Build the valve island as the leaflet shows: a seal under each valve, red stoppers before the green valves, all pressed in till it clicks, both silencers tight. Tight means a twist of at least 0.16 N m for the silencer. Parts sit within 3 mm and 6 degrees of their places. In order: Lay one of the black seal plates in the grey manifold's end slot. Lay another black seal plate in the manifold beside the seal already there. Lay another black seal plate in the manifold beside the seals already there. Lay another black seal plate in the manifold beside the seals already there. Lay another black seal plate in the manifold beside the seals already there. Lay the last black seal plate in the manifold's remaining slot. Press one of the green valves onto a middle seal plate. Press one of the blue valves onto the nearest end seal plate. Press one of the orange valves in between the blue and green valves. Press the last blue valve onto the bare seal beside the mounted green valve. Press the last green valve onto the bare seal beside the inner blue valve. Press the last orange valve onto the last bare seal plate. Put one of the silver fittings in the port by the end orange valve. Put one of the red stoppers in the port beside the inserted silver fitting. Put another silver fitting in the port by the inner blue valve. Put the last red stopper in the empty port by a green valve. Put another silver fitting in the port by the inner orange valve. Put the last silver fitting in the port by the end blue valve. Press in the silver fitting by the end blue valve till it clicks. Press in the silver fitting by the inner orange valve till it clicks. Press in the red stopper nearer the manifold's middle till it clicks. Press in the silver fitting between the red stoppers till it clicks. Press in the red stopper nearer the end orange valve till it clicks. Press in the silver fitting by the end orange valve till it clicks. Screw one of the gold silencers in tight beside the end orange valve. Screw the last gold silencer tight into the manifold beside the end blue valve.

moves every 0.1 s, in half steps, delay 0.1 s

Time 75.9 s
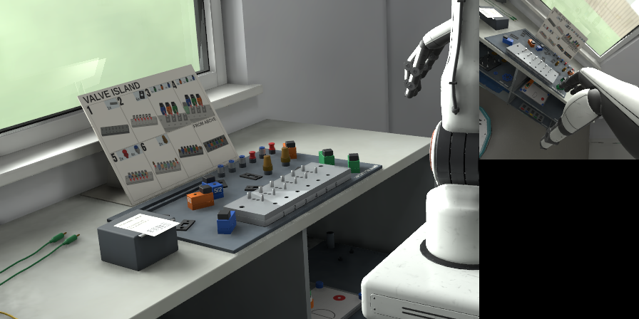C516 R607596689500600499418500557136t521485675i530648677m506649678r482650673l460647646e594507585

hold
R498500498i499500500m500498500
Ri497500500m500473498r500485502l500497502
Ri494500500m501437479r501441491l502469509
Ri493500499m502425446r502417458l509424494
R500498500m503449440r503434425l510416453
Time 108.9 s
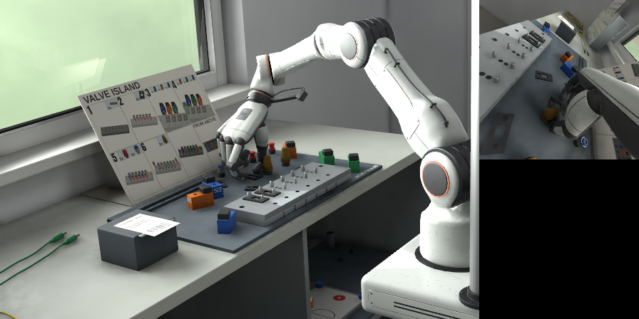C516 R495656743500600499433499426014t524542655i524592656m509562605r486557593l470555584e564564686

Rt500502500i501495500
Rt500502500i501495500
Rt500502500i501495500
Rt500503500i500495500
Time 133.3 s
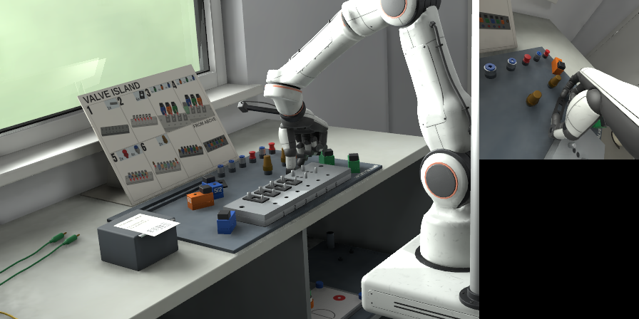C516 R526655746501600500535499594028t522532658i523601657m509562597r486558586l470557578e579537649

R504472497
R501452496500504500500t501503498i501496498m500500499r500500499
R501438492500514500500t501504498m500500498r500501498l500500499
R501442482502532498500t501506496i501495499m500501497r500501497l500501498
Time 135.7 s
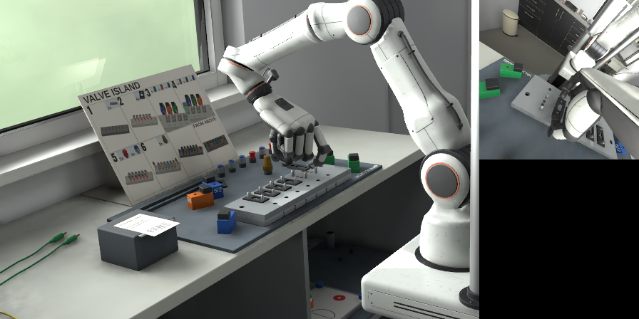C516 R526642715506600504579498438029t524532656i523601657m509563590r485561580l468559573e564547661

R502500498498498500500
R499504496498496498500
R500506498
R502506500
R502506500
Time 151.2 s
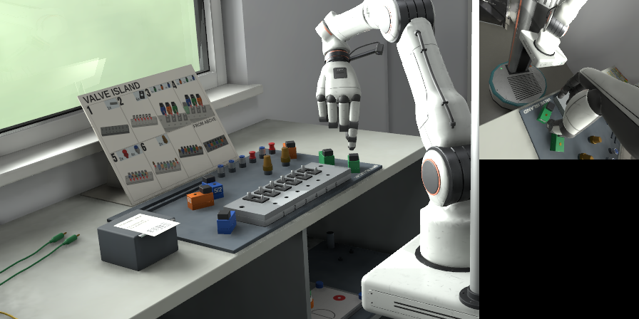C516 R561634742501600497491497400043t521522676i522611678m509562606r486557593l470555585e584551680

R500498498502500500500
hold
R502500498
R504510497
R506520497502498502500
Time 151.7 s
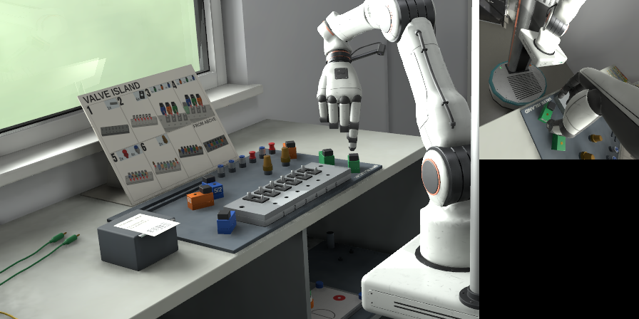C516 R561634742501600498491498400043t521522676i522611678m509562606r486557593l470555585e585550679

R508526497
R506524497
R504528497
R502530500500500500500
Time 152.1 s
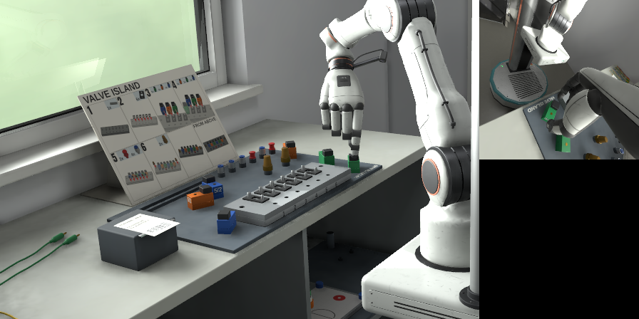C516 R562639742500600498491498400043t521522676i522611678m509562606r486557593l470555585e585551680

R502528498
R502522498
R502514498
R500508498
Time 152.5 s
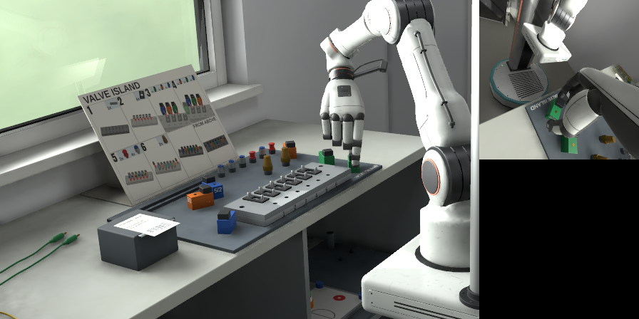C516 R562646742500600498491498400043t521522676i522611678m509562606r486557593l470555585e585552681

hold
hold
R502498498t500505500i500497500
Rt500507500i500495500
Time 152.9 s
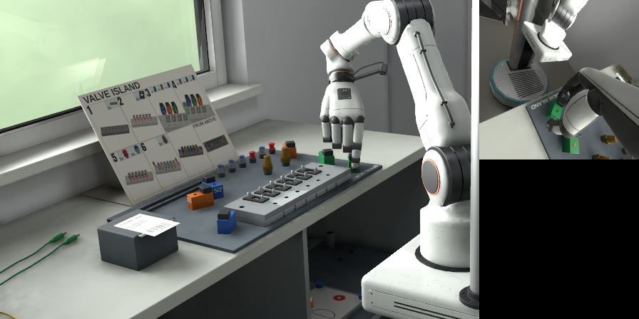C516 R562647742500600498491498400043t521522676i522611678m509562606r486557593l470555585e585552681

Ri500495500
Rt500504500i500494499
Rt500504500i500494499
Rt500499500
Rt500506499i500494499m500500499l501500499
Rt502522496i502480496m500500496r500501497l501501497
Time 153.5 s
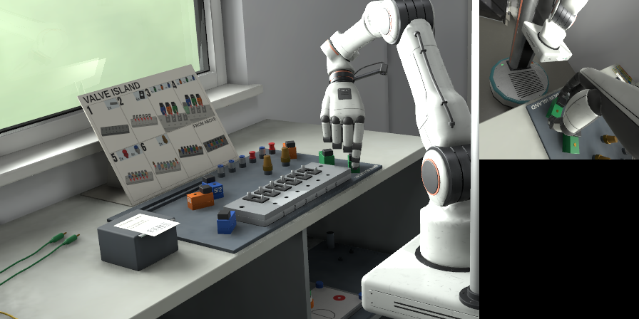C516 R562647742500600498491498400033t521528677i522603678m509562605r486557593l470555585e585552681

Rt503536491i504467491m500499495r500500496l501501496
Rt503538489i505463489m500500495r500500496l501501496
Rt503540488i505462488m500500495r500500496l501501496
Rm500500496r500500496
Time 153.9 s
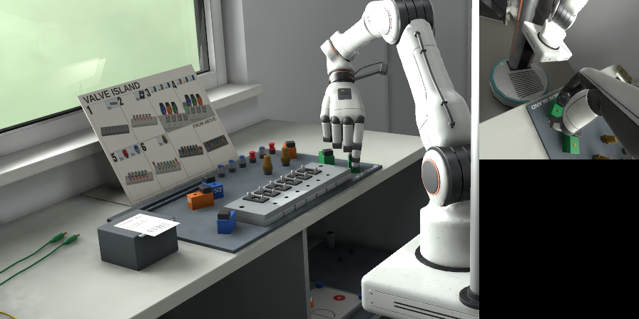C516 R562647742500600498491498400029t521531676i522602678m509562599r486557589l470557580e585552681

Rm500500496r500501496l500500497
Rm500500496r500501496l500500497
Rm500500496r500501496l500501497
R500496498m500500496r499501496l500501497
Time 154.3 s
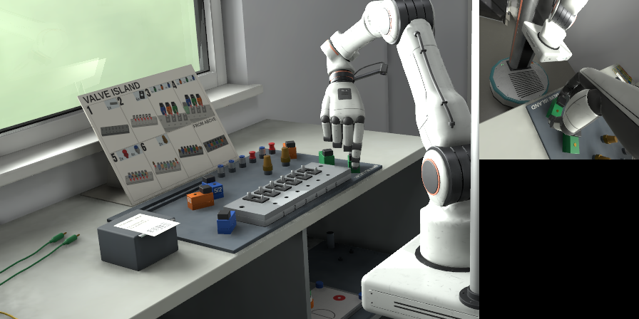C516 R562647742500600498491498400029t521532676i522602678m509562594r486558584l470557576e585552681

R500482498
R500464498500498500500m500502498r499502498l500501498
R497446494500490500500
R492438491500480500500
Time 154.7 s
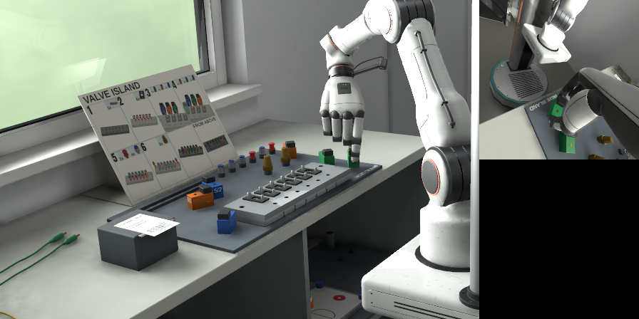C516 R562642742500600498493498400029t521532676i522602678m509563590r486560580l469559573e585551680

R483446485500462500500
R476460478500444498500
R469478473500432498500
R464490470500424498500
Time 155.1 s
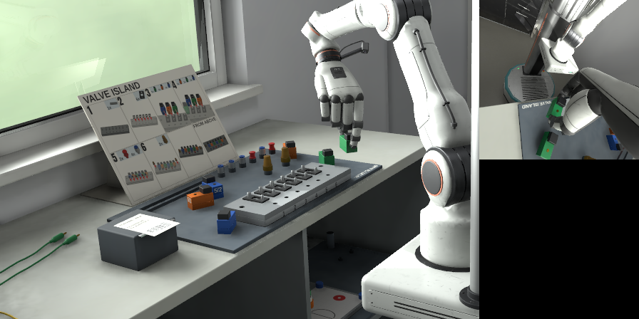C516 R558632739500600499525499403030t521532676i522602678m509564590r485560580l469559572e582549676

R464498468499418496500
R464498468499418496500
R466500468500418498500
R466498468500420498500
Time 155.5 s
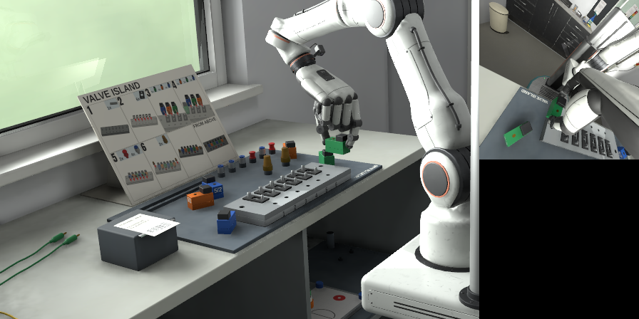C516 R551631732501600499576498435030t521532676i522602678m509564590r485560580l469559572e576545667

R466498468500420498500
R464498468500420500500
R466498468500420500500
R466496468502422500500
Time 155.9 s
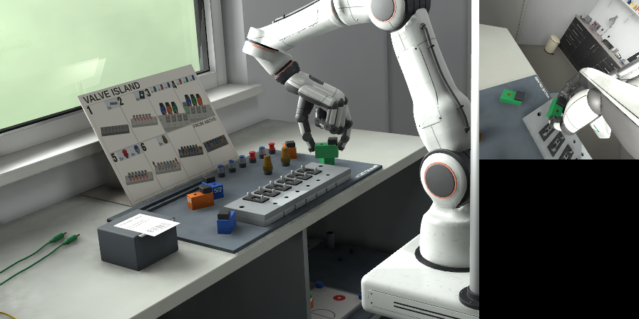C516 R543632726502600499600498490030t521532676i522602678m509564590r485560580l469559572e576540654

R466496468502420502500
R466496468500420502500
R468496467500420502500
R468496467500422502500
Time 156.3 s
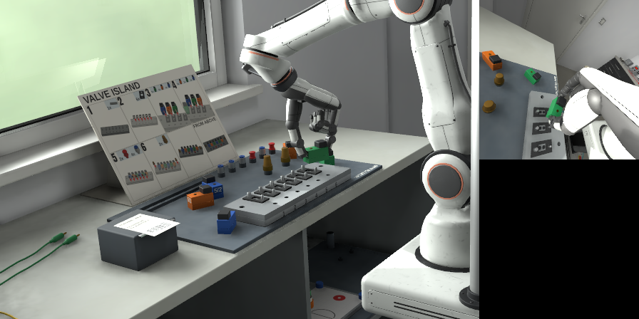C516 R535632719502600500587498549030t521532676i522602678m509564590r485560580l469559572e584535640

R468496467500422502500
R466496468500420502500
R466498468500420502500
R468498467501420504500
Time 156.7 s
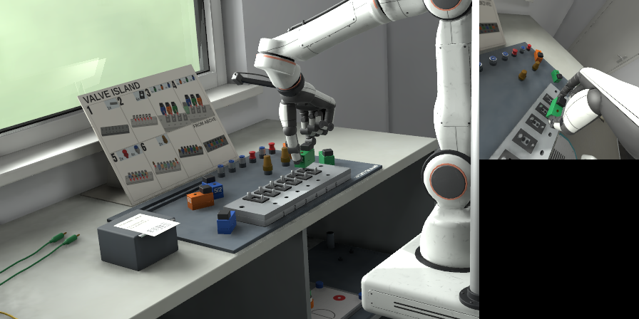C516 R527632712503600500543498590030t521532676i522602678m509564590r485560580l469559572e597533629

R470496467501420504500
R470496469501420504500
R468496471499424504500
R471496473499428504500
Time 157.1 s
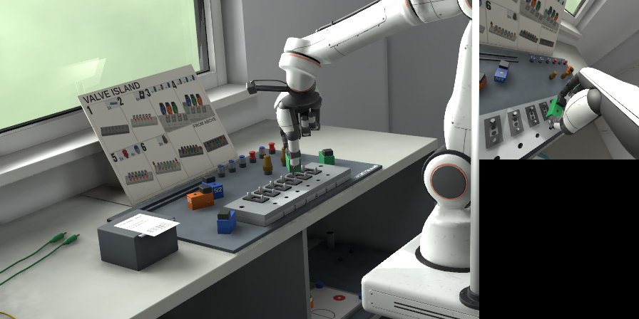C516 R520632705502600501484499599030t521532676i522602678m509564590r485560580l469559572e610534621

R475496476499436504500
R478498480499444504500
R481498483499450504500
R483502485499456504500
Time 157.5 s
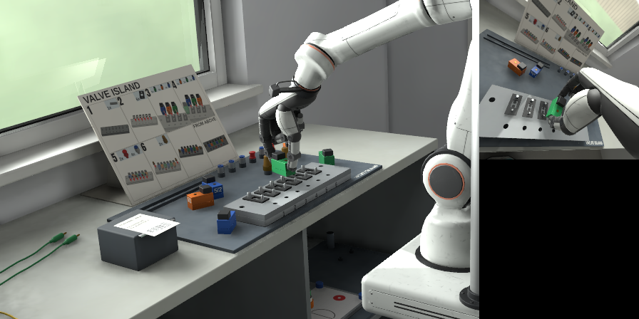C516 R514632700502600501441500581030t521532676i522602678m509564590r485560580l469559572e615536616

R486506488499464504500
R488512492498472502500
R493510497498484502500
R498504498
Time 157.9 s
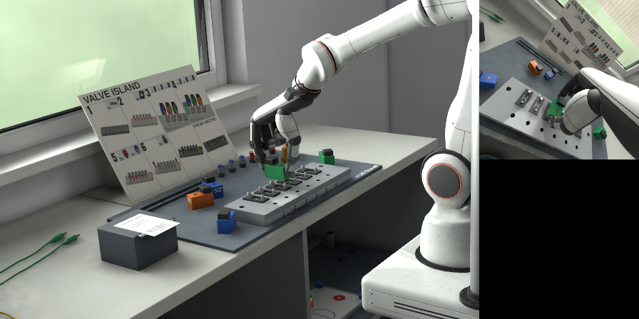C516 R511634697501600502422500563030t521532676i522602678m509564590r485560580l469559572e614535615

hold
R502498502498500502500t505539488m500500499r500501499
R500498502498500502500
hold
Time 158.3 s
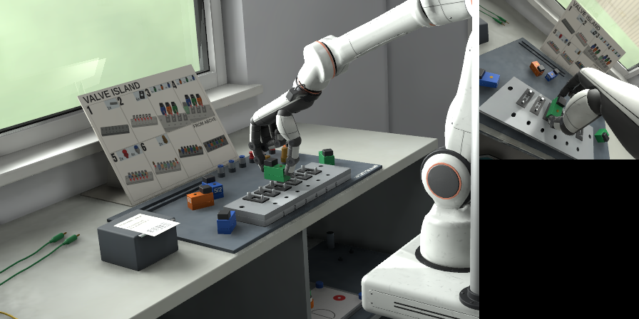C516 R511635697500600501421499562030t521532676i522602678m509564589r486560580l469559572e613535615

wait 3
R502500500
hold
hold
R502502502500498498500
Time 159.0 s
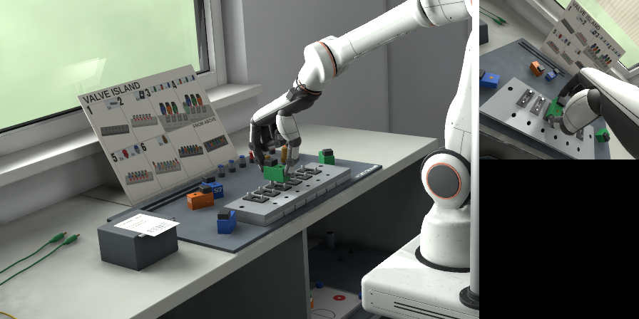C516 R511635697499600501422499562030t522532676i522602678m509564589r486561579l469559572e613535615

R502504502
R502502502500498498500
R502502500
R500504500
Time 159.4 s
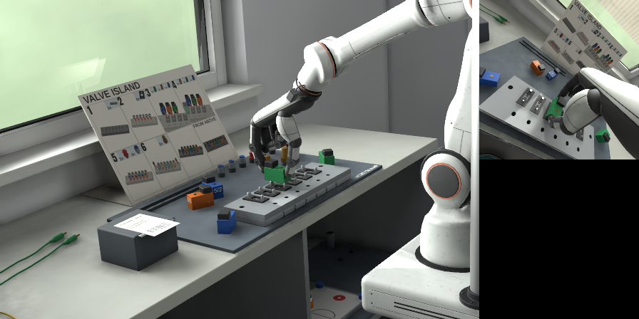C516 R512636697501600500421500561030t522532676i522602678m509564589r486561579l469559572e612535615

R500510500
R500510500
R502510500
hold
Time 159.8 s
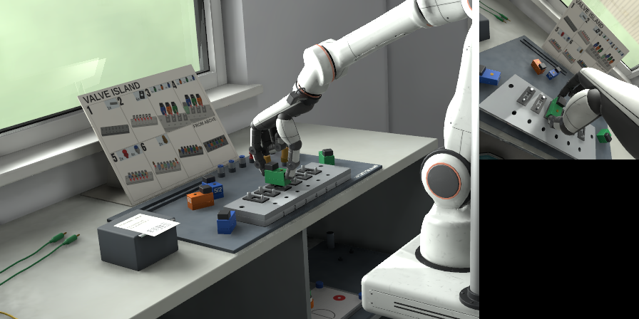C516 R512637697501600500421500561030t522531676i522602677m509564589r486561579l469559572e612535616

hold
hold
R500510500
R502516500
R502520500
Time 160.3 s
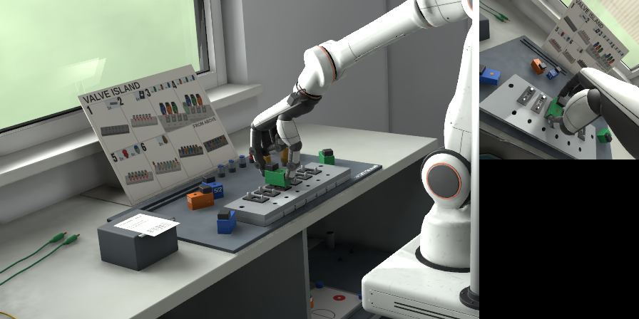C516 R512638697501600501421500561030t522531676i522602677m509564589r486561579l469559572e612535616

R502524500
R504528499
R504532497
R504526497
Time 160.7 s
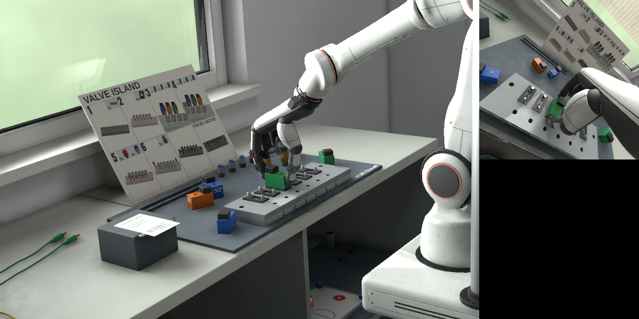C516 R512640697500600501421500561030t522532676i522602677m509564589r486561579l469559572e611535617

R504524497
R504516499
R502506500
R502500500
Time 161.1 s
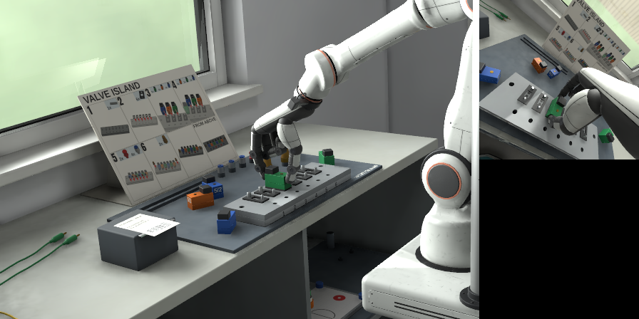C516 R512640697500600501421500561030t522532676i522602677m509564589r486561579l469559572e611535617

R500496500
R500494500
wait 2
R500498500
R500500500t502530492i504471492
Rt501510498i501490498
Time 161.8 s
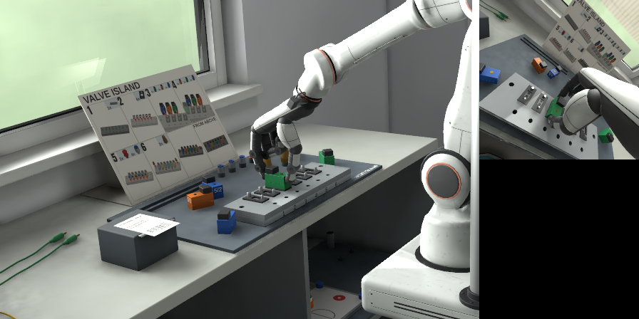C516 R512639697501600500421500561030t522531676i522602677m509564589r486561579l469559572e611535617

Rt500499500i500501500
Rt500499500i500501500
R502500500t500499500i500502500
Rt500499500i500502500
Rt500494500i500505500m500499503r500499502l500499502
Rt500492500i500508500m500499508r500496504
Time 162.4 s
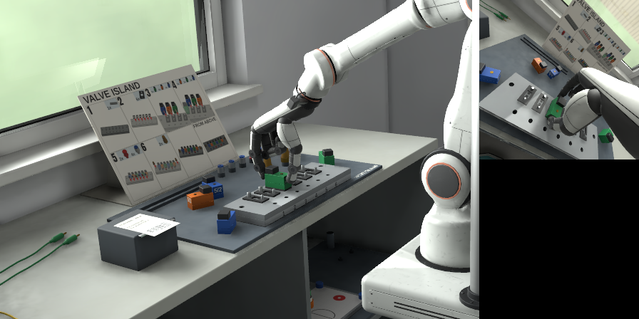C516 R512639697501600500421500561035t522528677i522605678m509564589r486561579l469559572e611535617

Rt500494500i500505500m500498510r500498508l501498507
Rt500498500i500501500m500499510r500499506l501499505
R500498500m500500507r500500504l502497505
R500486500m500501505r500500503l501498504
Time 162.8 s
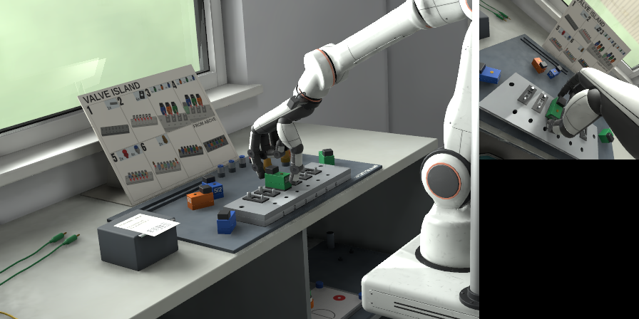C516 R512639697501600500421500561044t522521677i522611678m509561600r486558587l469557578e611535617

R500470500500498500500t499505500i499498500r500499506l501499505
R495460493500496500500t499510500i499493500m500500502
R486458480500494500500t500513500i500489500r500500503
R470470459500488500500t500505500i500493500
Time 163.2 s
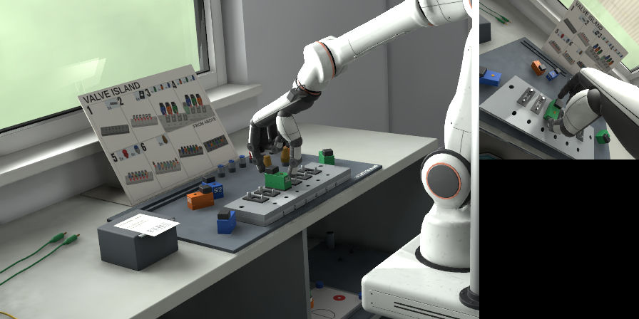C516 R511634696501600501420500560037t521526677i521608678m509562605r486557593l470555584e613535615

R454480437500480500500t501508499i501492499m500500498r500500499l500501499
R439492420498474500500t500501500i500499500m499500500r499500500l500501500
R430498405498472502500i500499500m500500501r500500501
R430502403496472503500t501514497i502486497m500500498r500501498l500500498
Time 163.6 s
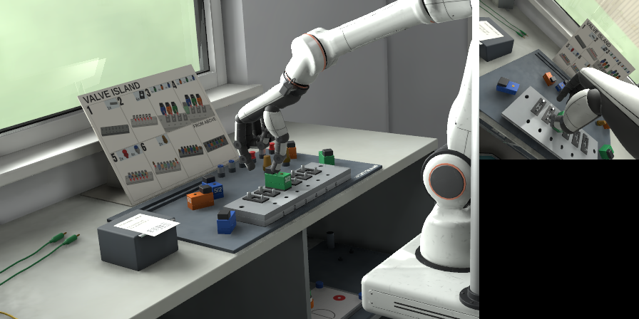C516 R502629684501600501413500548023t522536676i522599677m509562604r486557593l470556584e615535617

R433500409496472503500t500501500i500500501m500500501r501500500l500499500
R441504421496474503500t500504499i500498500m500501500
R451510434496478503500t499493502i498505502m500500502r500500501
R465518452496484503500m500500501
